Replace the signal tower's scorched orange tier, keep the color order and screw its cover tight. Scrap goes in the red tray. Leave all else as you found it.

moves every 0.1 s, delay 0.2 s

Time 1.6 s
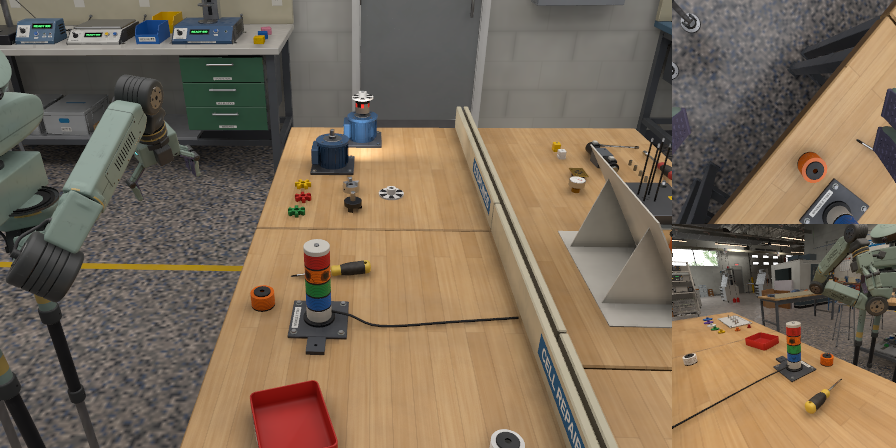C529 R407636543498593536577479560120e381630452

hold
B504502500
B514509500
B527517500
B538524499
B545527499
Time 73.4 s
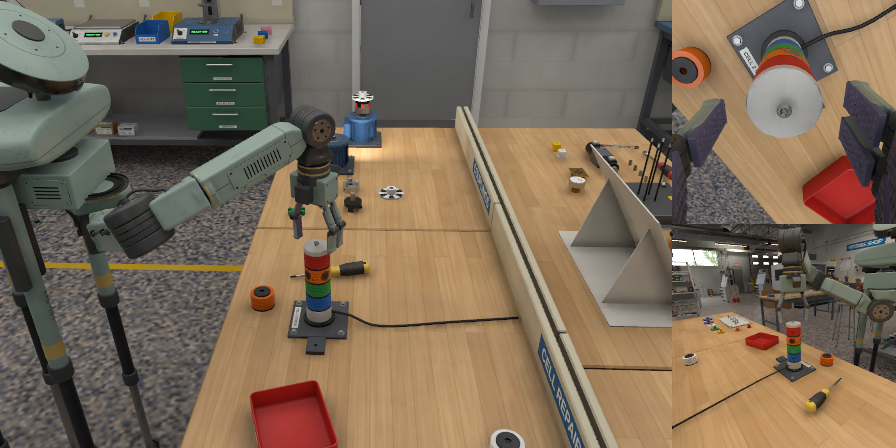C529 R490654514500600500573500432080e414621474

R500499500500550500500e497495501
R500500500500547499500e498501498
R501508500500532493500e492506491
R501514500498518488500e486512484
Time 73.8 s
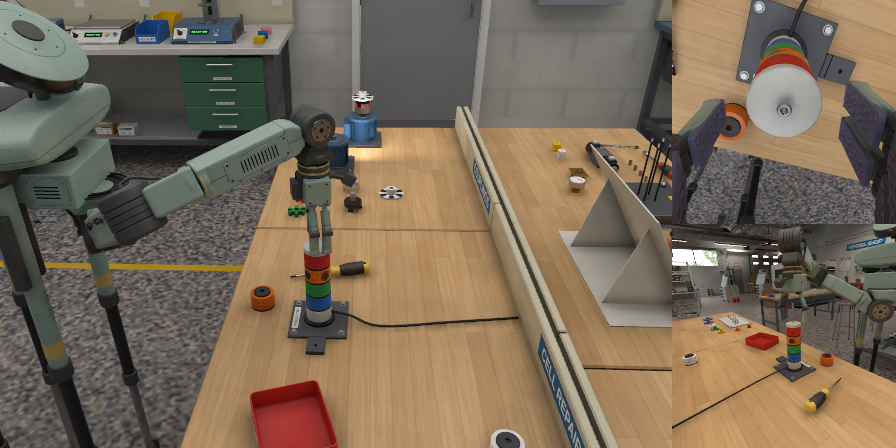C529 R490654514500600500507500400080e412618475

R501515500498511485500e483514482
R502515500498509484500e483517482
R501516499499508485500e485521482
R501514500499507486500e486517485
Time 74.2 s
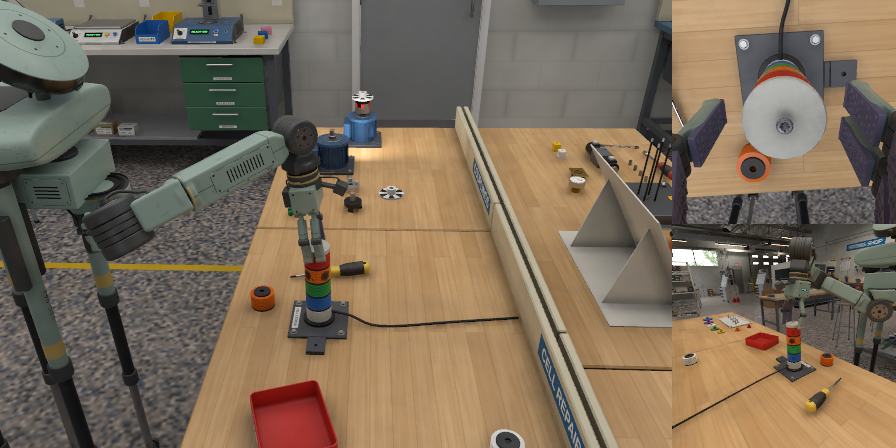C529 R491660514521598495485498401080e406623468

R501509500500505491500
hold
R500500500500500500500
hold
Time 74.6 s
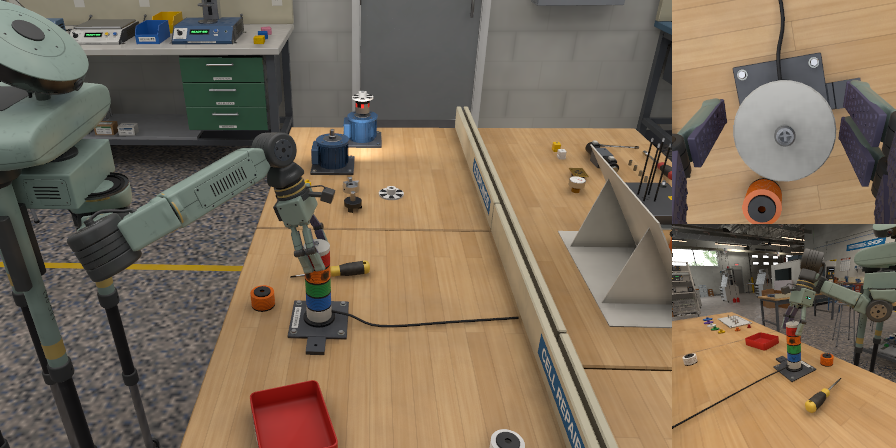C529 R491664514533594493477500403080e402628464

hold
hold
R500500500500500500469
hold
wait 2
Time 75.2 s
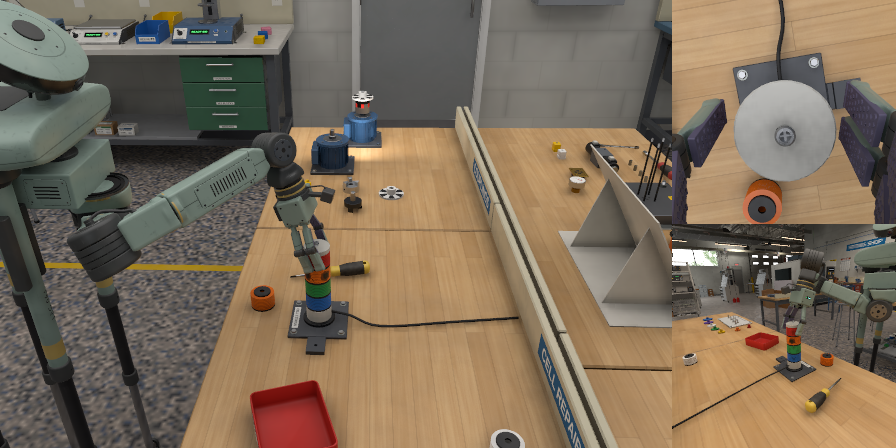C529 R491664514533594492478500403076e402628464

hold
hold
hold
hold
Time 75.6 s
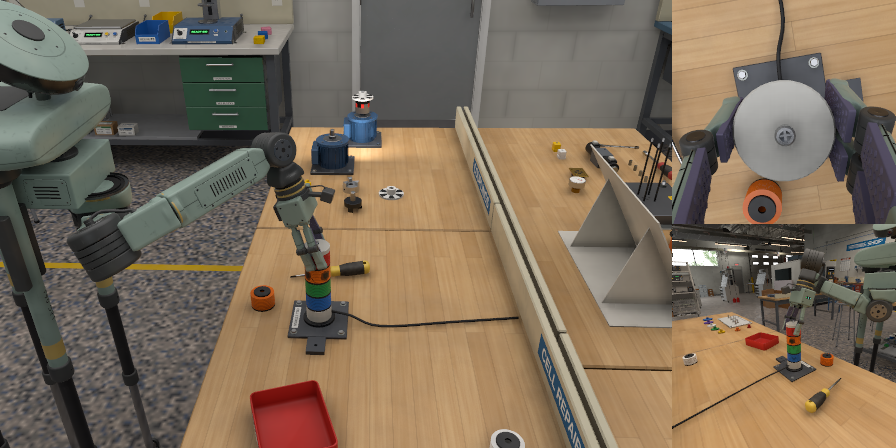C529 R491664514533594492478500403055e402628464

R500499500
R500497500
R500493499
R500490500
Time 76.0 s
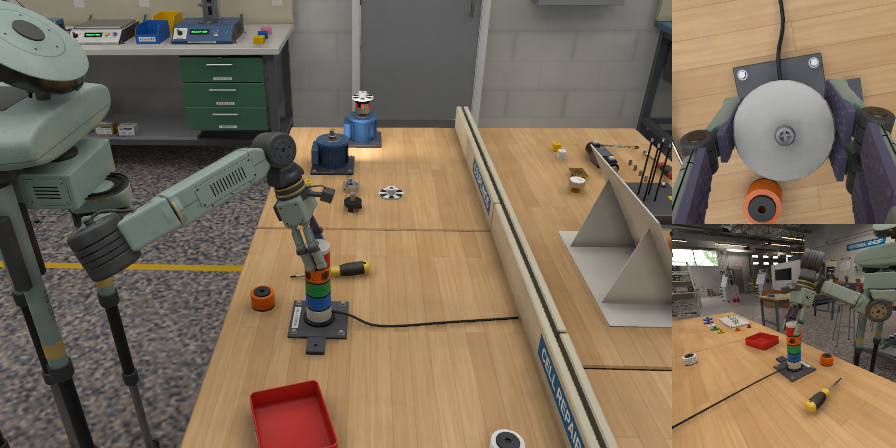C529 R491664514533594492478500403055e402628464

R500491500
hold
hold
hold
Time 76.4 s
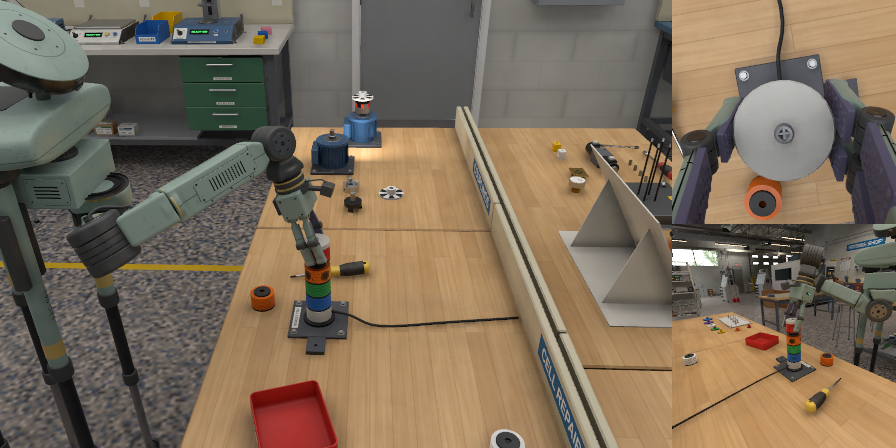C529 R491660514533594492478500403055e402626465

R499485500
R500472498
R503474488500501500500
R507487475500503500500
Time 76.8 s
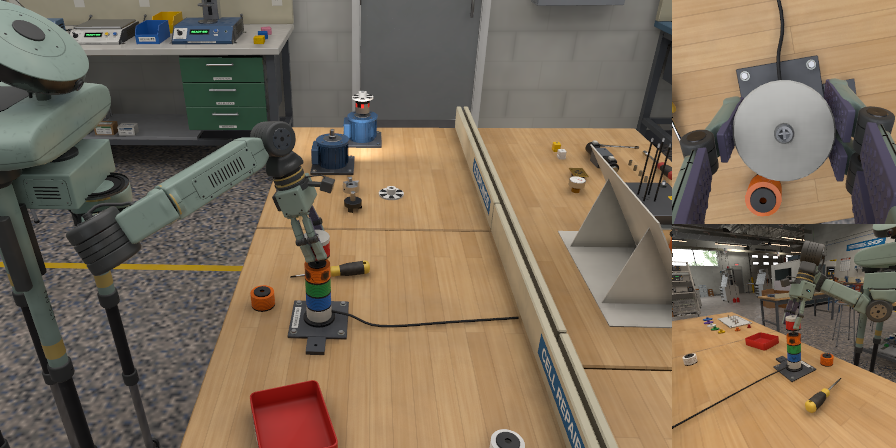C529 R491654513533594492478500403055e402624466

R510504464500505500500
R511519458500505500500
R511528457500506500500
R510531460500506500500
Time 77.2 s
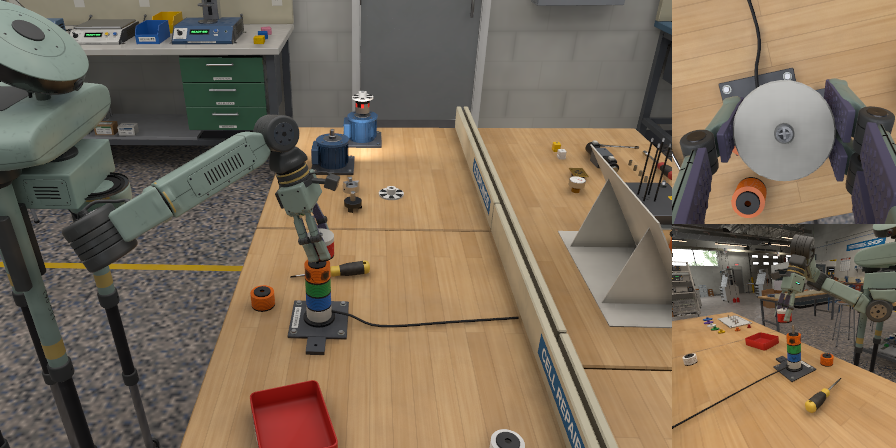C529 R495655499532594491472500404055e399626464

R509536464499506499500
R508541469499506499500
R506544478500506500500
R504547483500505500500
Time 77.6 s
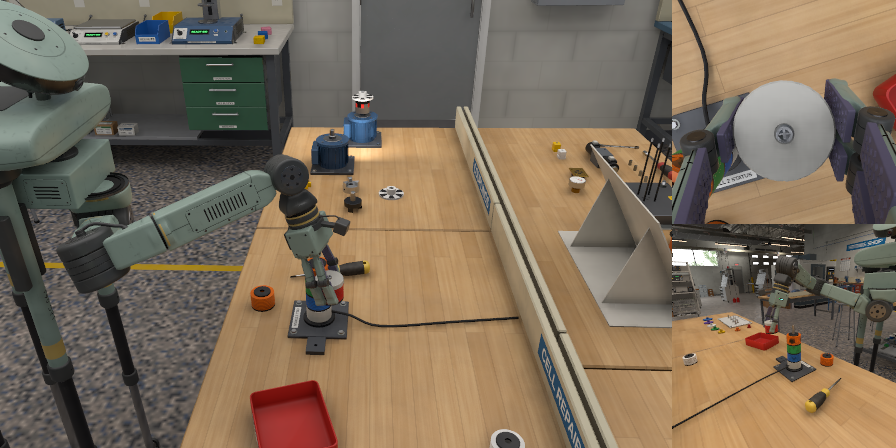C529 R499671483532594488463500407055e397634460

R503548487499505499500
R502546490499505499500
R502539494500503500500e501522496
R501530497
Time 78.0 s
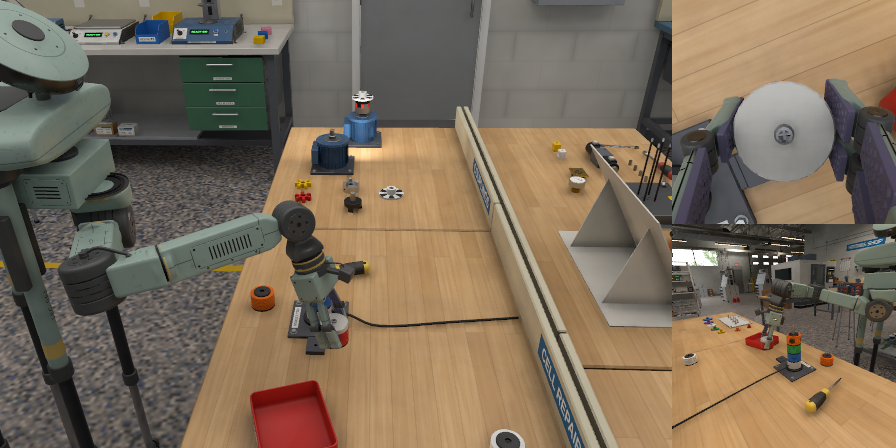C529 R500692477531594485456500410055e396643457

R500521499
R499514500
R499507500
R500502500
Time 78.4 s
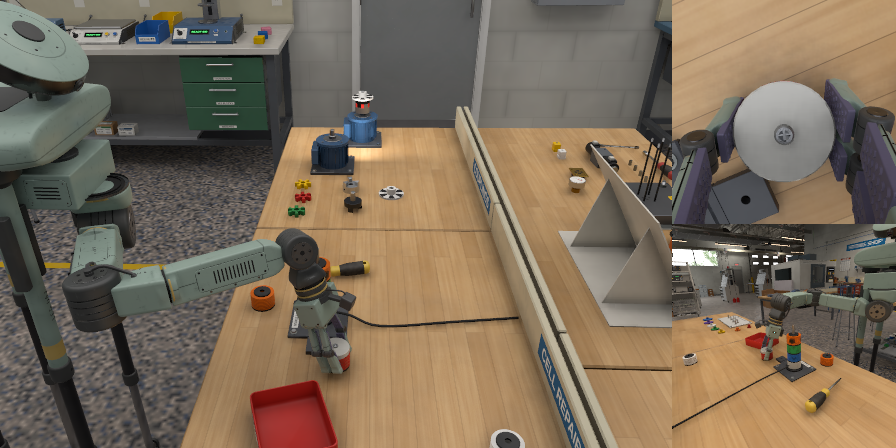C529 R500702476530594485455500410055e396649456

hold
hold
R500500500500500500525
hold
hold
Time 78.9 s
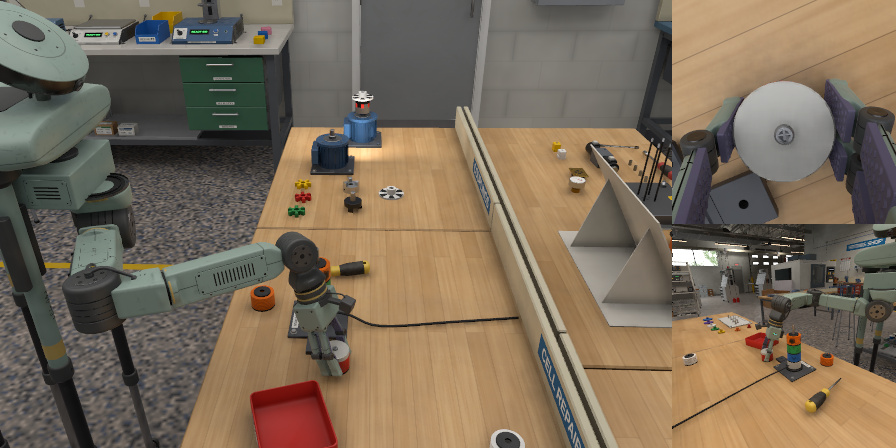C529 R500703476530594485455500410056e396650456

hold
hold
hold
R498493501
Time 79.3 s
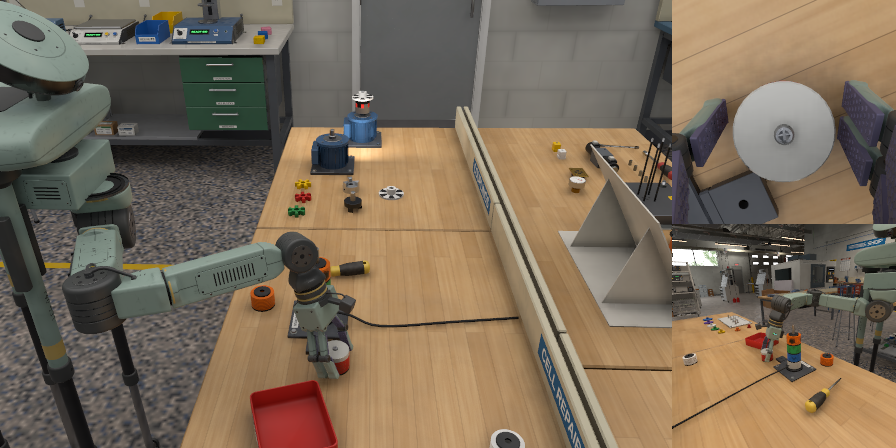C529 R500703476530594485455500410080e396650456

R494480504
R492466508
R495457512500499500500
R506457519500498500500
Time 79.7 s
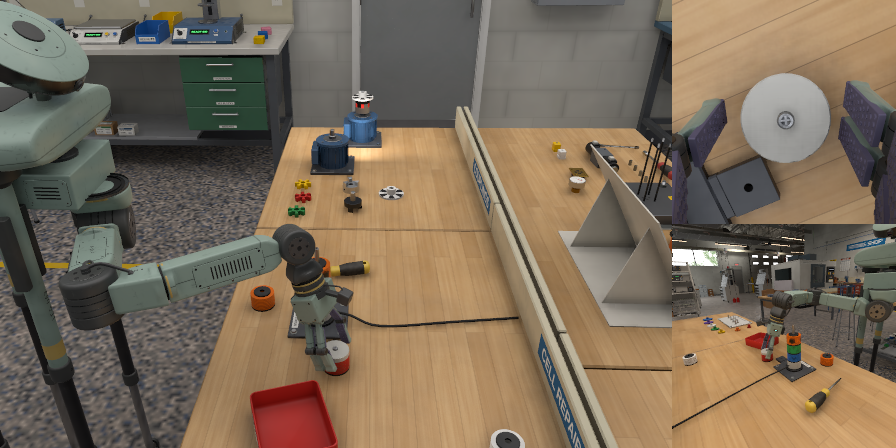C529 R498694478531594485455500410080e395645456

R520462526500497500500
R529467530500496501500
R531468532500495501500
R525468533500494500500
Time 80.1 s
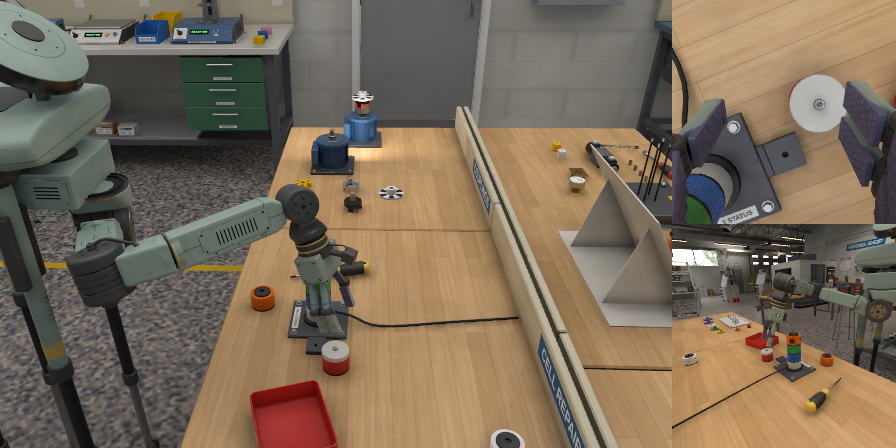C529 R505677488531594486459500409080e404636462

R517466536500494499500
R500471536500494499500
R477480532500494499500
R460488525500494500500
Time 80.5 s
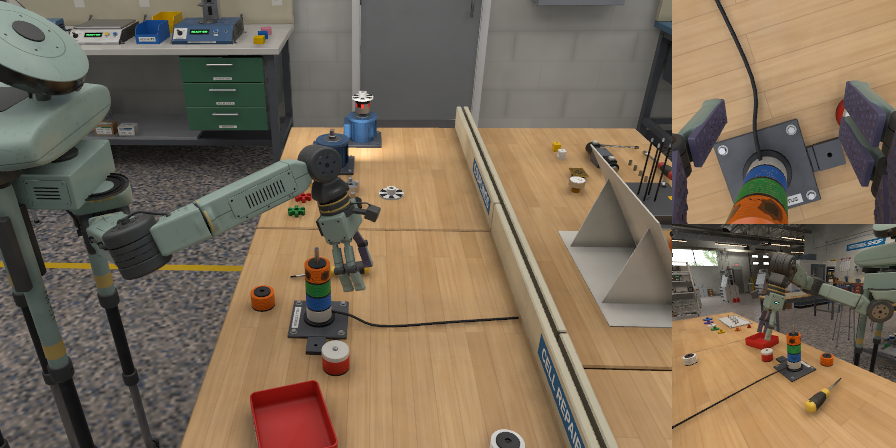C529 R512664504532594489468500405080e414629470

R452494519500494500500
R457507514500496500500
R468521510501497500500e481513485
R483529505501497501500
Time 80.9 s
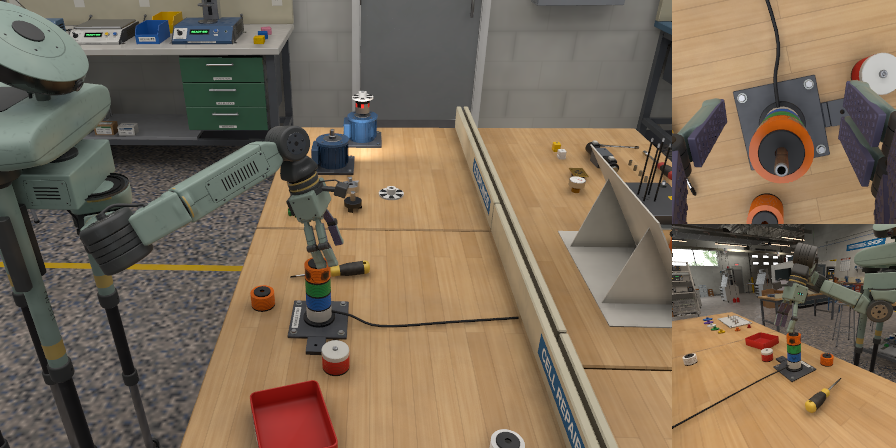C529 R494661513534594491475499403080e403627465

R499530500
R505523498
R503511499
R500502500
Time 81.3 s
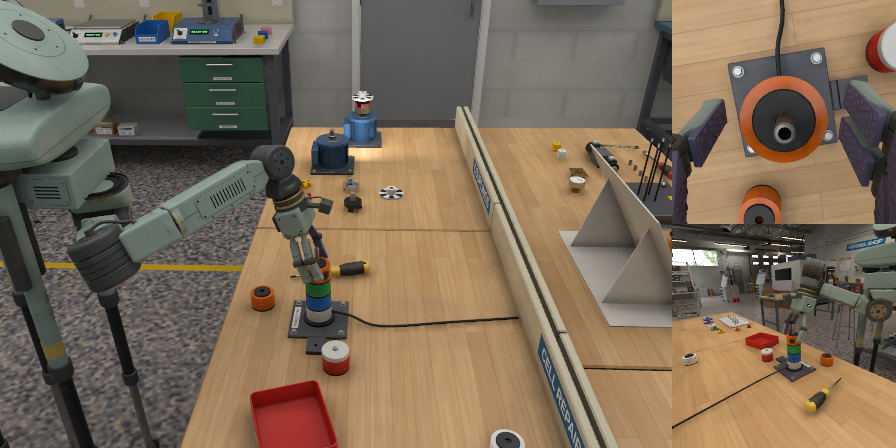C529 R491673514533594492478500402080e402633462

hold
hold
R500500500500500500470
hold
hold
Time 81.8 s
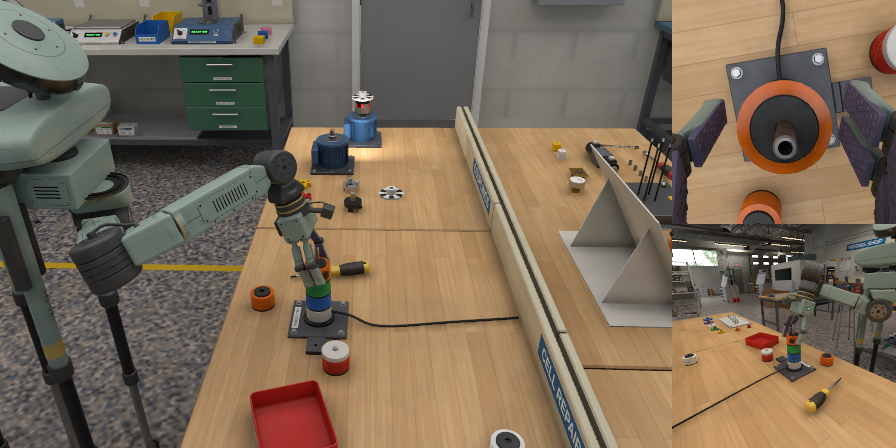C529 R491673514533594492478500402080e402633462

hold
hold
hold
hold
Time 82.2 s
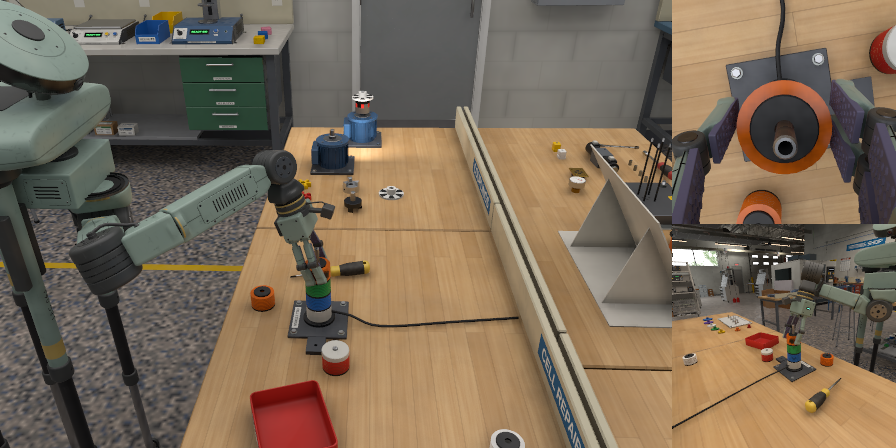C529 R491673514533594492478500402055e402633462

hold
R500492500500500500494
R500478500
R500465500
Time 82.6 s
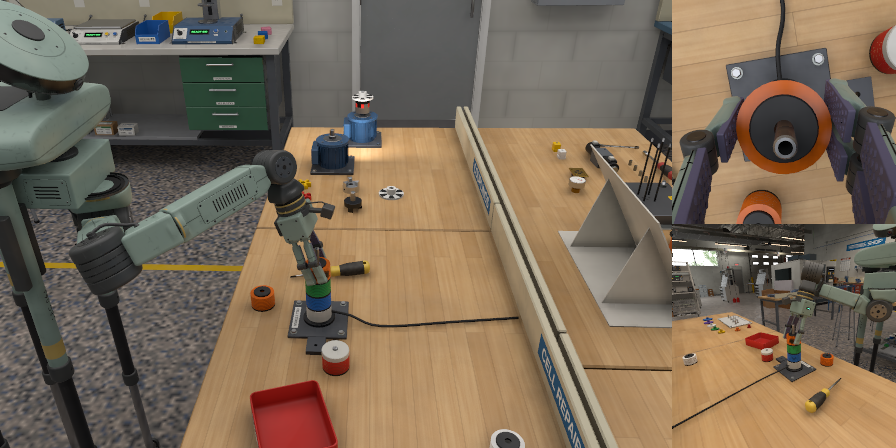C529 R491673514533594492478500402055e402633462

R500459500
R500459496500501500500
R499464488500503500500
R497480474500505500500
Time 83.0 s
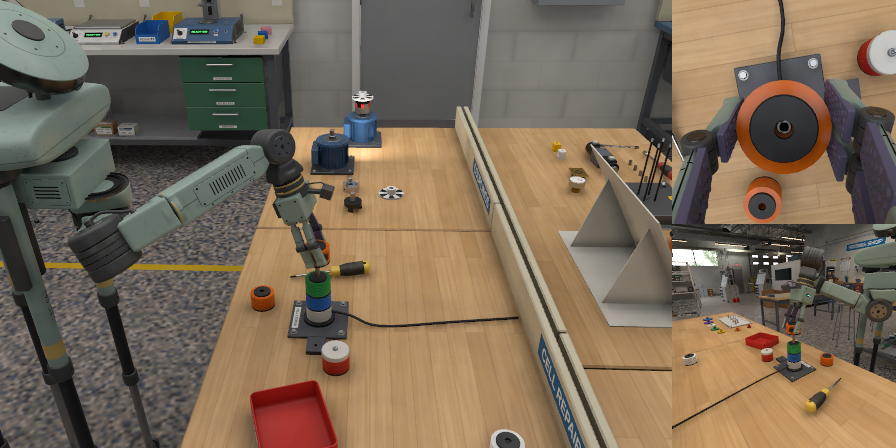C529 R491657514533594493478500403054e402625465

R496502461500507500500
R495518452500509501500
R494524451500510501500
R494524451500510500500
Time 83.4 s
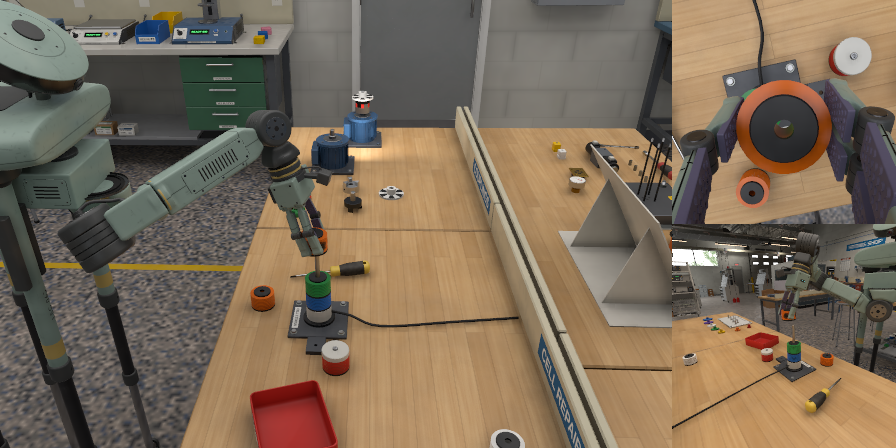C529 R489652501532594490469500405054e395626462

R495522452500509500500e482517489
R494522451499509500500e484518490
R494523451499510500500e484515492
R494523451499510500500
